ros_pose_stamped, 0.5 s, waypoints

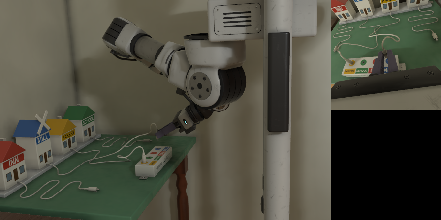R 467 -353 889, 87 4 -49, 6 -100 1, 10. Base. Camera 140 904 1251, 23 -95 -21, -97 -22 -6
pose: {position: {x: 0.4671, y: -0.3529, z: 0.8888}, orientation: {x: -0.864, y: -0.026, z: -0.503, w: 0.011}}
gripper: {position: 0.0103}
base: {forward: 0.0000, left: 0.0000, turn_left: 0.000}

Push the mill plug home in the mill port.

pose: {position: {x: 0.4695, y: -0.3545, z: 0.8648}, orientation: {x: -0.865, y: -0.026, z: -0.501, w: 0.012}}
gripper: {position: 0.0000}
base: {forward: 0.0000, left: 0.0003, turn_left: 0.000}
